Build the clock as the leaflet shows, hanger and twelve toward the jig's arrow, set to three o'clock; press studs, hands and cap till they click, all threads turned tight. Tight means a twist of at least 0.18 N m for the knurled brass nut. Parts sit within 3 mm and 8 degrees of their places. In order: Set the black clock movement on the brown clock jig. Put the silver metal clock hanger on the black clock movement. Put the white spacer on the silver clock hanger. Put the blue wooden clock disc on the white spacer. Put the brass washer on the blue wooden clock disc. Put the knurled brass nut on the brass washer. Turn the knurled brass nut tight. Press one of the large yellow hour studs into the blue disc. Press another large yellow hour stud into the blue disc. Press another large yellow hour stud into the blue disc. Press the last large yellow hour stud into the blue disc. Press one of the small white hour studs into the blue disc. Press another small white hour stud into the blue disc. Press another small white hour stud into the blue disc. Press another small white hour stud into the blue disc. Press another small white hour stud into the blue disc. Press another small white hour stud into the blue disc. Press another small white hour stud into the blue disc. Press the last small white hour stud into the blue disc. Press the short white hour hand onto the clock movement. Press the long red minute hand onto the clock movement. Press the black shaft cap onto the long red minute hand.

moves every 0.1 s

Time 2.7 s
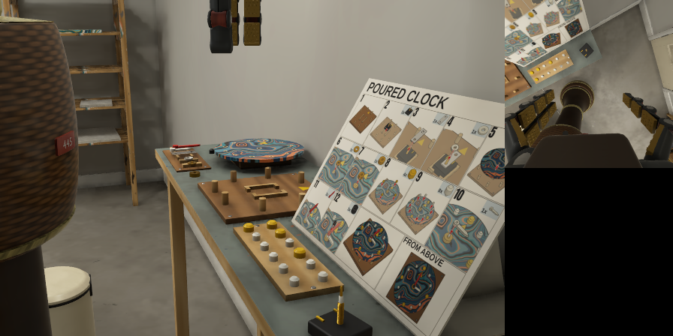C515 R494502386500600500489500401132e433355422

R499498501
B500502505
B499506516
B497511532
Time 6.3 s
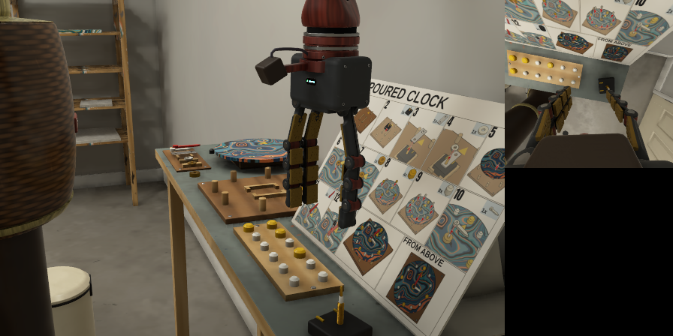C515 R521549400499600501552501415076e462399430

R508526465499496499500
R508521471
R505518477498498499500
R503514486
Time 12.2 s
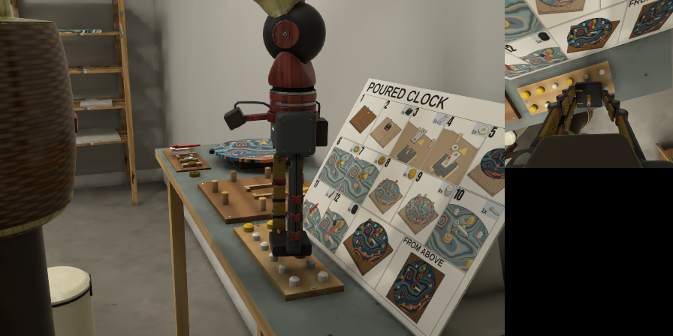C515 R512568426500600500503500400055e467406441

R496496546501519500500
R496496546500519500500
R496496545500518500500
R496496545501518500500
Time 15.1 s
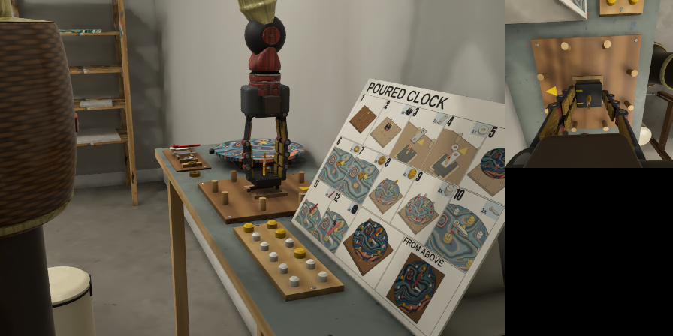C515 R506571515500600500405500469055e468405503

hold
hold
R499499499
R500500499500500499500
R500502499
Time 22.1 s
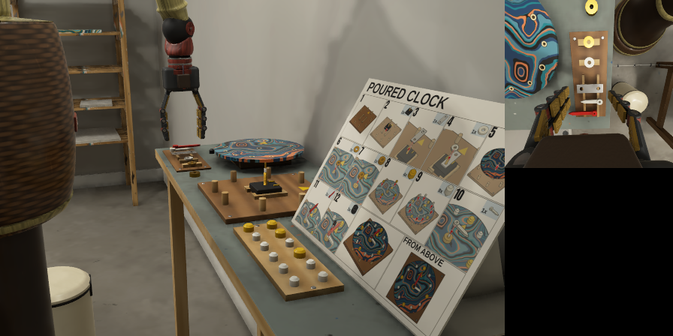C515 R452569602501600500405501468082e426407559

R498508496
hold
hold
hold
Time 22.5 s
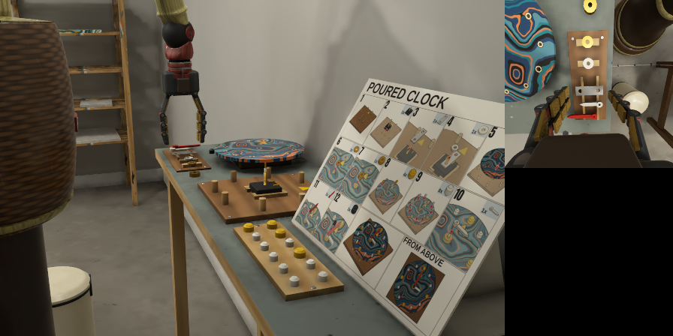C515 R452572601501600500405501468082e426409560

R499498498
R499500499
R499508499
R499515499
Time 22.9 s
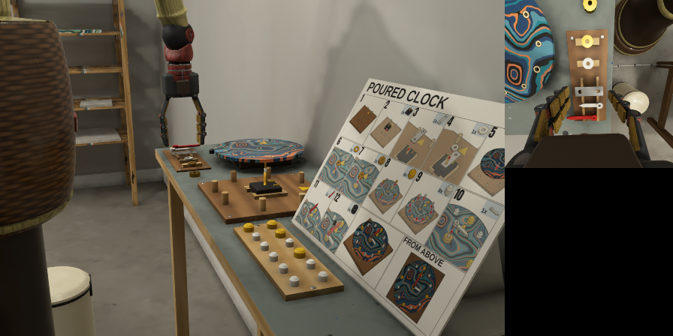C515 R451574601501600500405501468082e426410560

R499517498
R499512498501501500478
R499505499
R499501498500500500500
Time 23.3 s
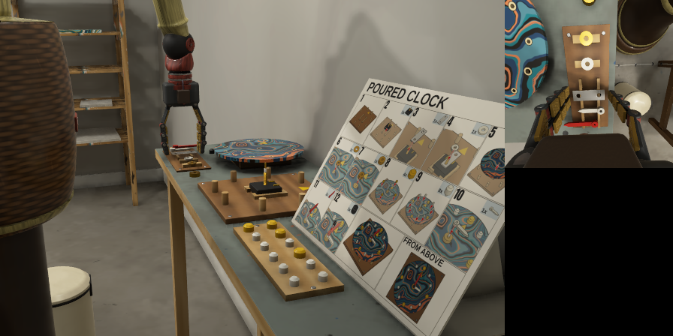C515 R451579601501600500405501469082e427415561

hold
hold
hold
hold
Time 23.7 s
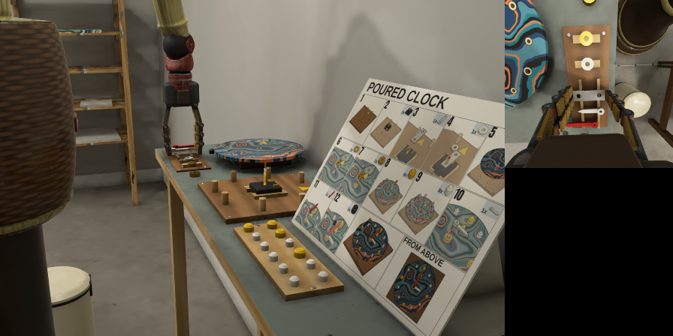C515 R451579601501600500405501469068e427415562

hold
R499497498
R500490498
R502482495500500500490
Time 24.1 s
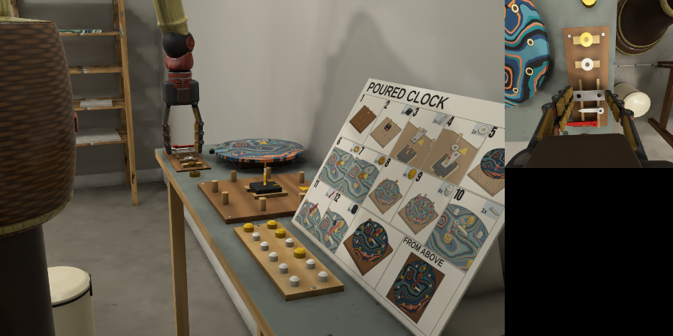C515 R452577601501600500405501469068e427414561

R508476487
R515476476
R522479466
R527484458
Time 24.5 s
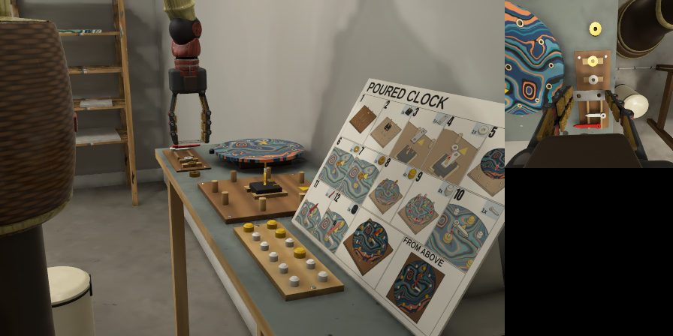C515 R459569590501600500405501469067e431405554

R530488455
R530491454500500500500
R529492454
R529492454
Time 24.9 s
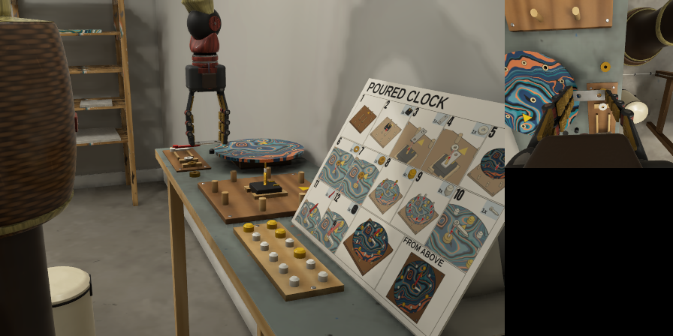C515 R472565572500600501405500469067e440401542

R530491454
R531491454
R530492454
R530492454
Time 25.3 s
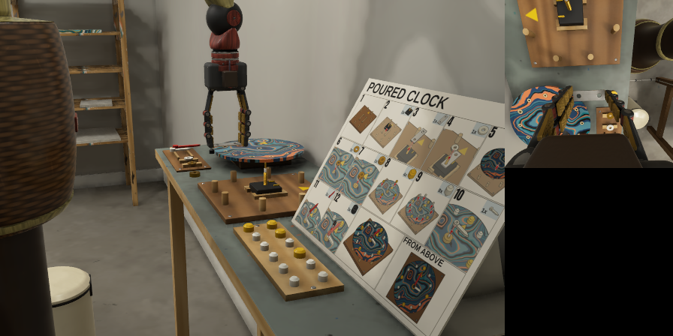C515 R485563553500600501405501469067e449398529

R530492454
R530492454
R530492454
R530492455
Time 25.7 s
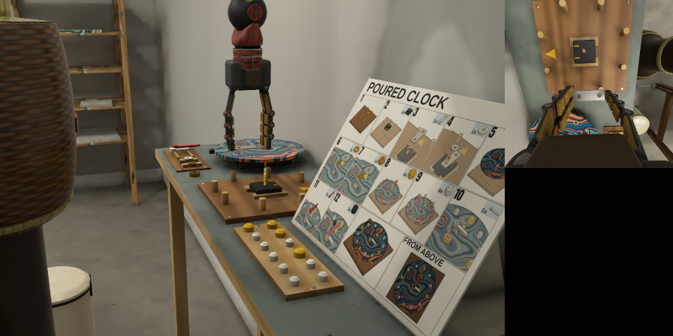C515 R497560536500600501405501469067e457396516

R528493458
R525495462
R520497468
R516499475
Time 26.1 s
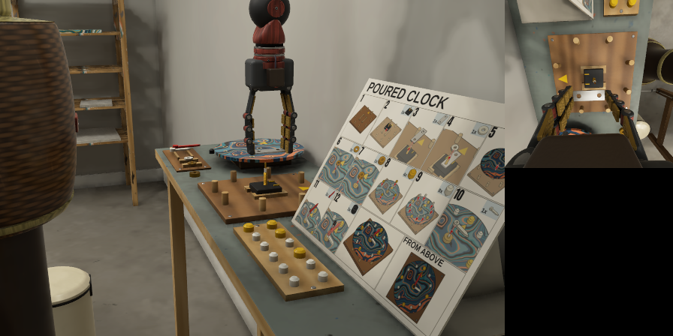C515 R508559520500600501405501469067e462396505

R510503484
R505506491
R501504496
hold
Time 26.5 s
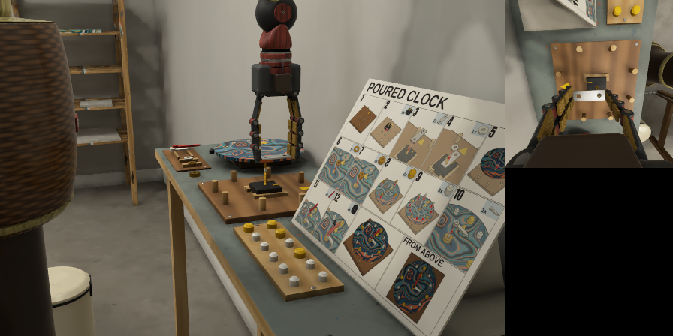C515 R511561516501600500405501469067e464398502

hold
hold
hold
R500500499
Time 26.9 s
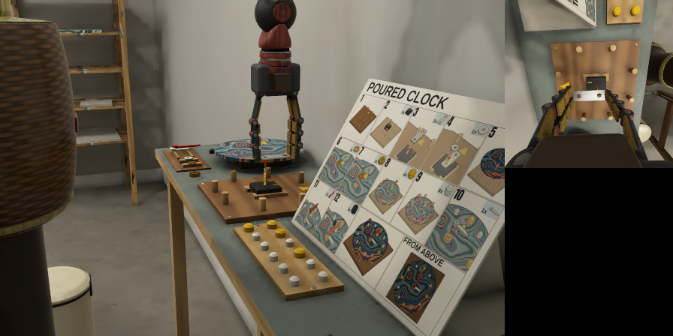C515 R511561516501600500405501469067e464398502

R500501499500501500500
R499502499
R499503499
R499504499
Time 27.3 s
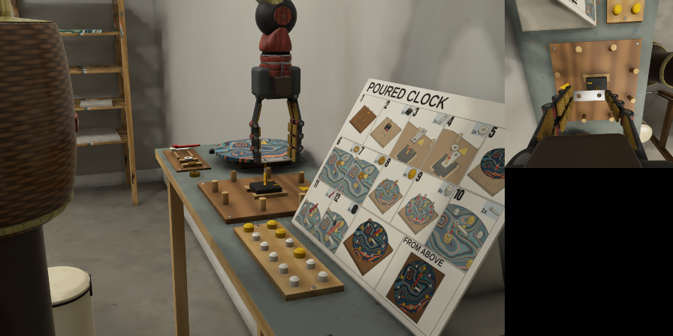C515 R511563516501600500405501469067e465400502

R499504499
R499504499
R499504499
R499504499
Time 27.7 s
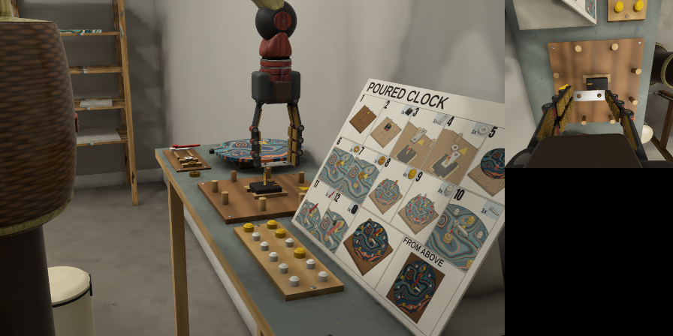C515 R511565516501600500405501470067e466401502

R499504499
R499504499
R499504499
R499504499
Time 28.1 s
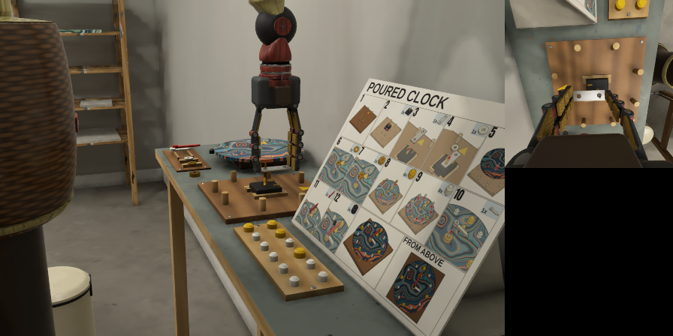C515 R511567516501600500405501470067e466403503

R499504499
R499504499
R499505499
R499505499
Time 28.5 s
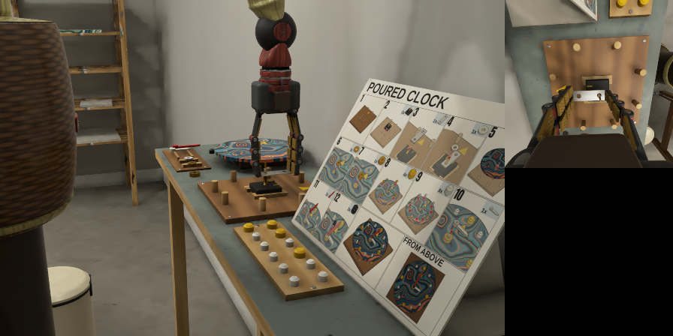C515 R511570516500600500405500470067e467406503

R500504499
R500503499
R500504499
R499504499
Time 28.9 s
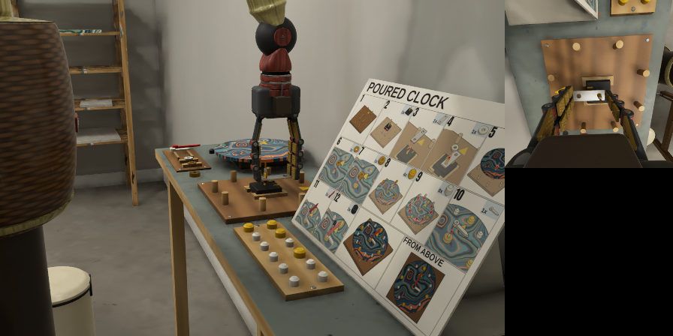C515 R511572516501600500405501470067e468408503

R499504499
R499504499
R499504499
R499503499
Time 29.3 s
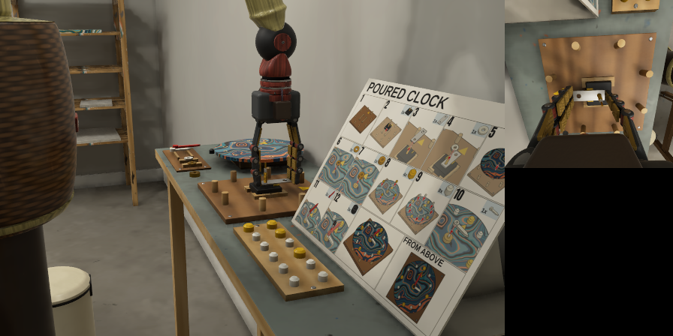C515 R511575516501600500405501470067e469410503

hold
hold
R499498499
hold
hold
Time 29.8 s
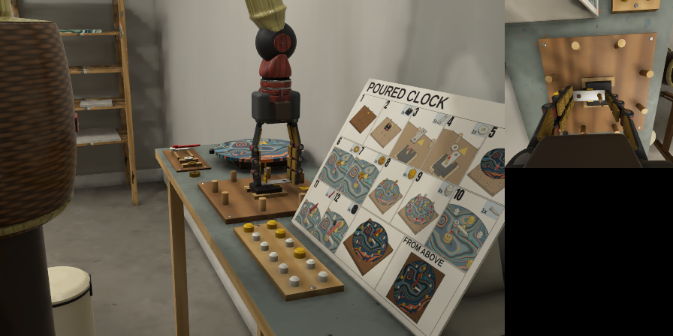C515 R511575516501600500405501470067e469410503

hold
R499498499500500500510
hold
hold
hold
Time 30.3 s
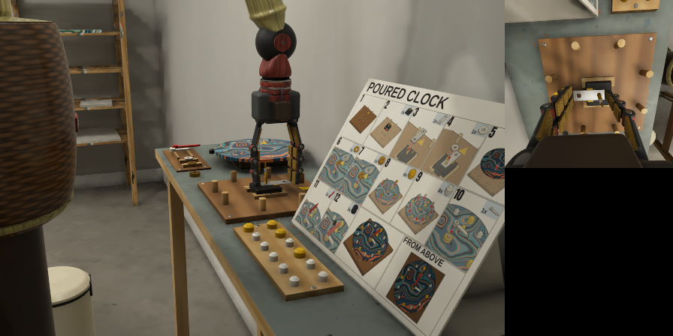C515 R511575516501600500405501469074e469410503

hold
hold
R499496499
R499488499
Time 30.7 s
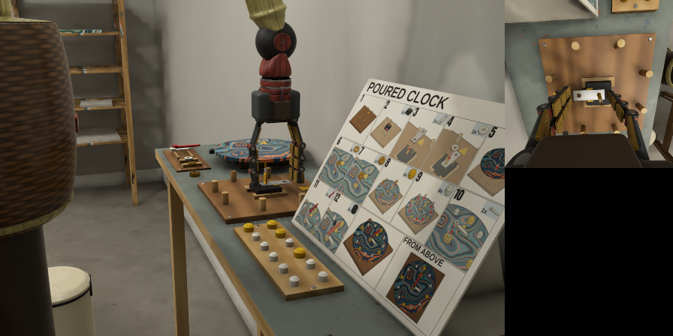C515 R511574516501600500405500469078e469410503

R498478501501499500500
R496468504501497500500
R491464510500493500460
R485466519500487500460
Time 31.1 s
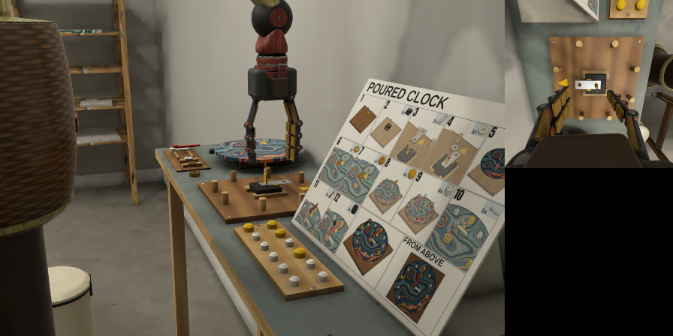C515 R509561519501600500407501463078e464400503

R479474526500483501460
R477485529500482501500
R477493529500481501500
R477498528500481500500
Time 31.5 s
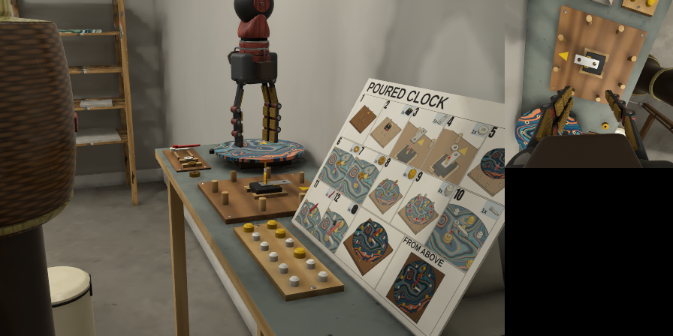C515 R499556531501600500421500439067e457393511

R478498528500481500462
R477497528501481500500
R476497528501481501500
R476498528500481501500
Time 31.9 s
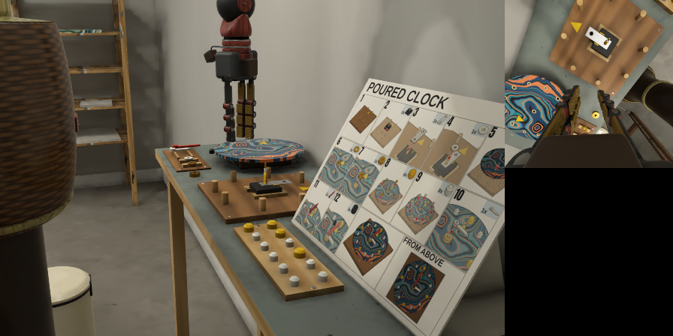C515 R490556544500600500441500420037e451392519

R477498528500481500500
R477498528501481500500
R477498528501481500500
R477497529501481500500
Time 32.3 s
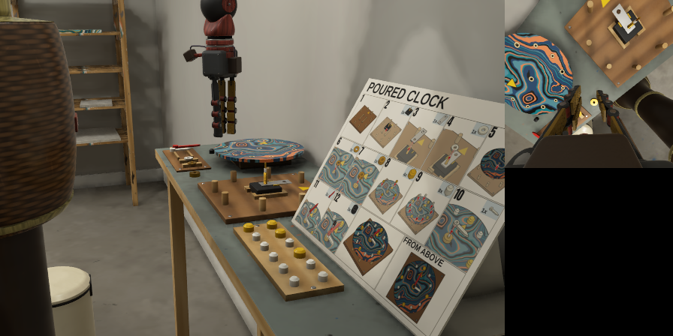C515 R480556556501600500465500406033e445391528

R477497529501481501500
R477497528500481501500
R478498528500481500500
R478498528501481500500
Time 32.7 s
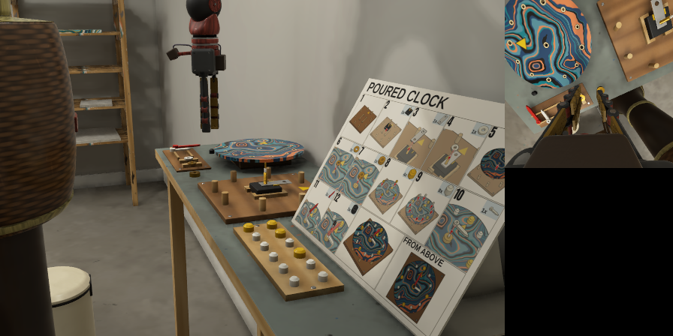C515 R470555569501600500492500400033e439391536

R477499528501481500500
R477502528501481500500
R477508527500482501500
R479516524500484501500
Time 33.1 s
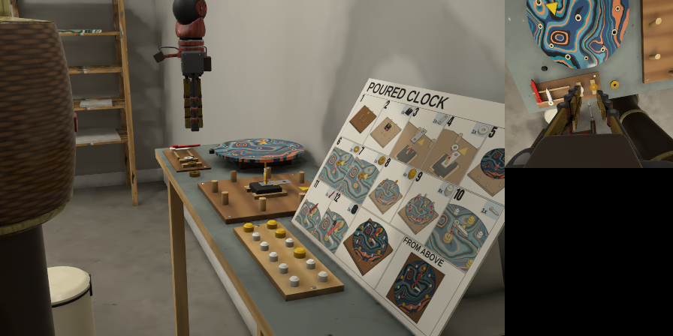C515 R461558581500600500519499402033e432393544

R484522520501486500500
R489526512501491500500
R494524506501495500500
R497518501
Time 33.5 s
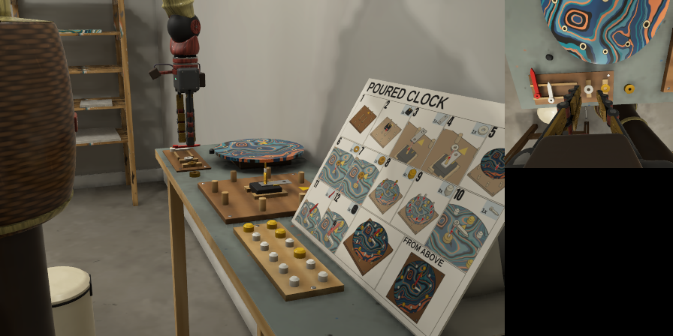C515 R457568586501600500531499405033e431403551

R499511499
R499504498
hold
hold
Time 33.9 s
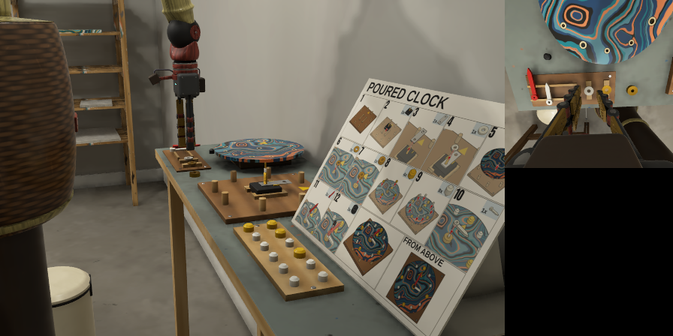C515 R457571586501600500531500405033e432405552

hold
R499508499
R499517498
R498518498
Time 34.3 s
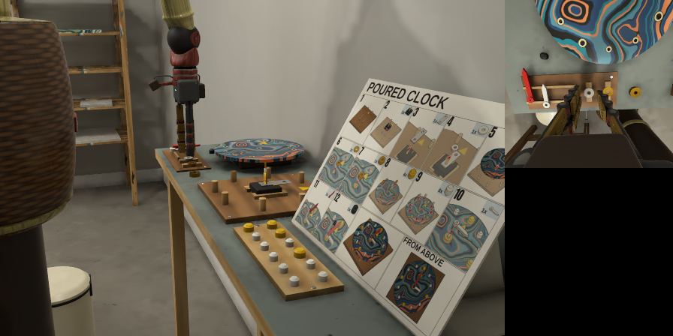C515 R457576586500600500531500405033e432409553

R499512499500500500483
R499505499
R499501498
hold
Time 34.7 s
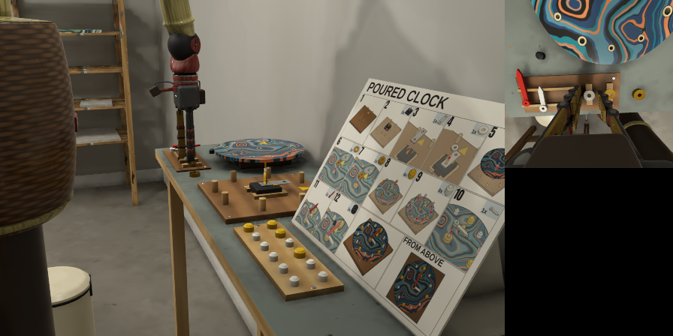C515 R457579586500600500531500405033e433412554

R499499498
hold
hold
hold
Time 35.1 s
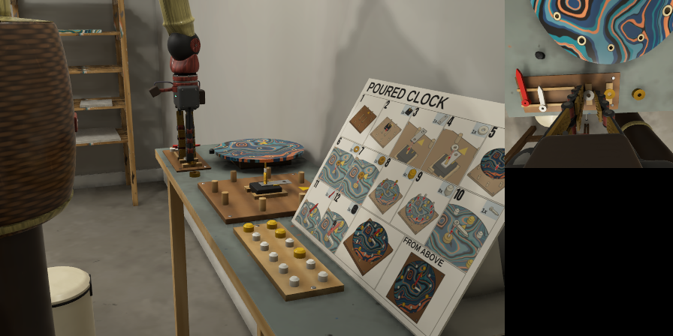C515 R457579586500600500531500405022e433412554

R500497499
R500490498500500500492
R501482496500501500500
R507477488501504500500
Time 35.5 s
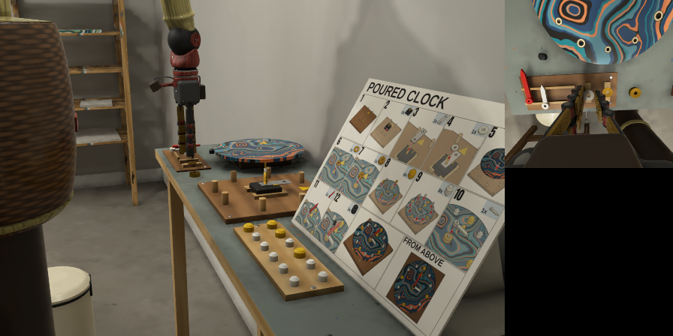C515 R457574585501600500530500405022e433409553

R513477478500508500500
R520479468500513500500
R525482461500516500500
R527487457500518500500
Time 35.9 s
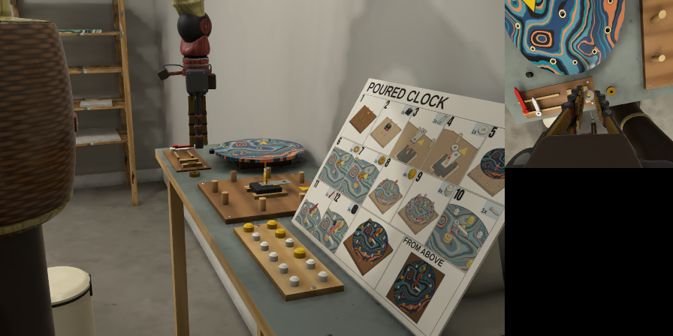C515 R466567571500600501511501401022e438401543

R528490456499518500500
R528491457499518500500
R528491456499518500500
R529490456499518499500
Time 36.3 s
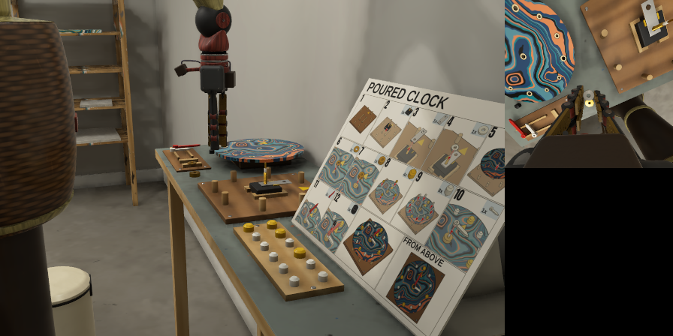C515 R479564553500600501485501401022e446397531

R529490456499518499500
R529491455500518500500
R529491455500519500500
R529492456499518500500
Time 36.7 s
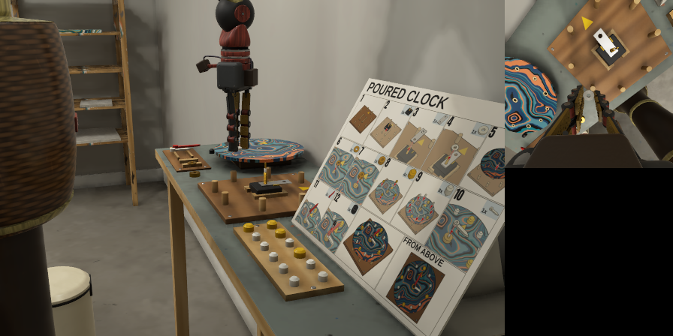C515 R490561537500600501462501408022e454395517

R528492457499518499500
R525493461499516499500
R522494465499514500500
R518496471499512500500
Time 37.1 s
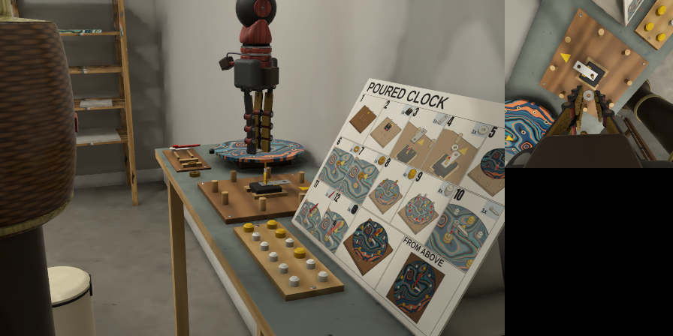C515 R501558521500600501441501419022e459394505

R515499476500510499500
R509502485500506499500
R504505492500503500500
R501504497
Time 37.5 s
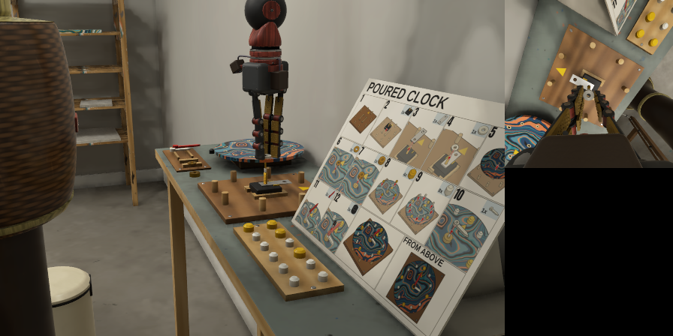C515 R506560514500600501433501426022e462396501

R500501499
hold
hold
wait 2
R499499499
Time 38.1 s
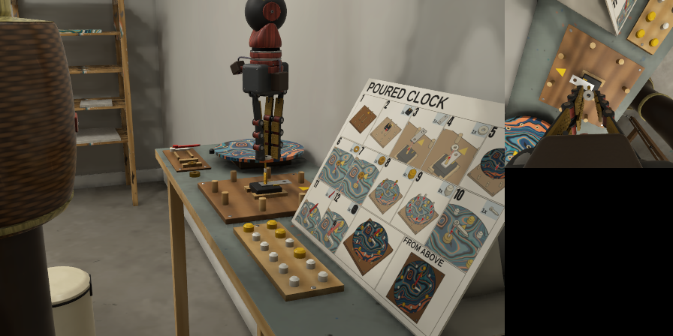C515 R506560514500600501433501425022e462396501

R498501499
R498502499
R499503499
R499504499
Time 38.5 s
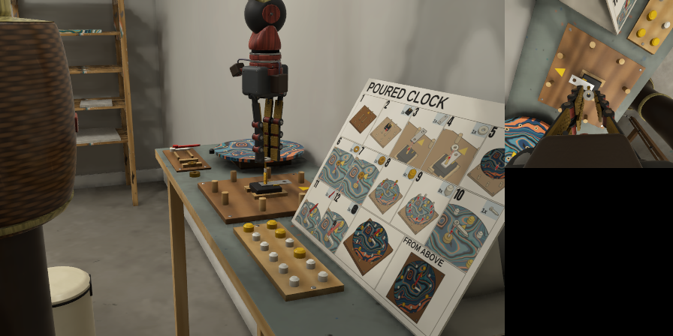C515 R506561514500600501433501425022e462397501

R499505499
R499504499
R499504499
R499504499
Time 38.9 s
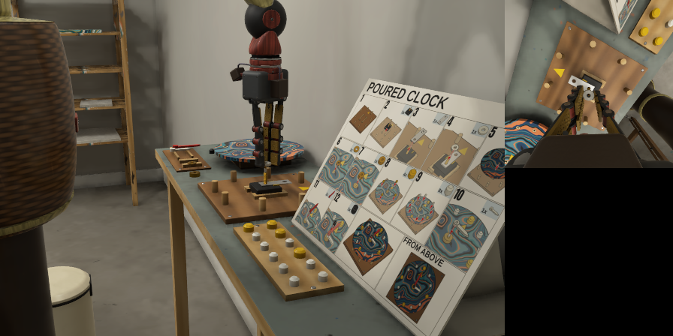C515 R506564514500600501433501425022e463399501

R499504499
R499504499
R499504499
R499504499
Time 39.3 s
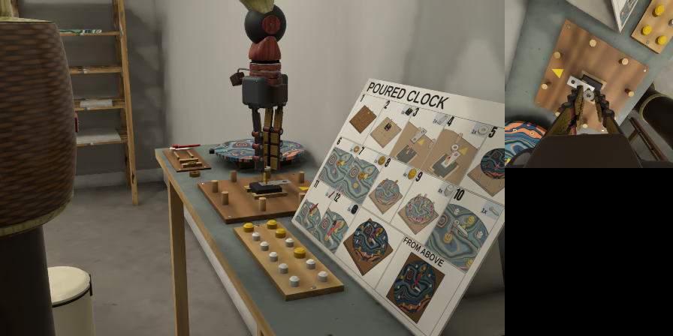C515 R506566514500600501433501425022e464402502

R499504499
R499504499
R499504499
R499504499
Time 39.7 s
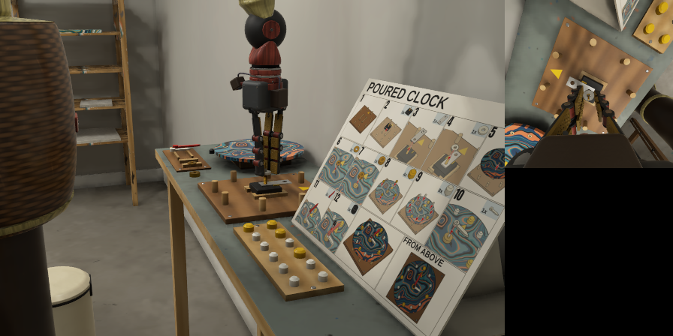C515 R506569514500600501433501425022e465403502

R499504499
R500503499
R500504499
R499504499
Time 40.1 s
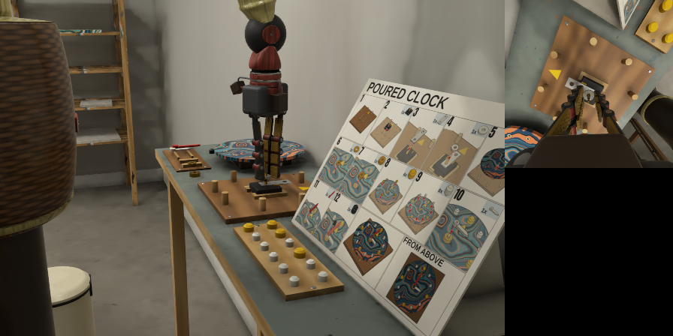C515 R506571514500600501433501425022e466405502

R499504499
R500503499
R499504499
R499503499
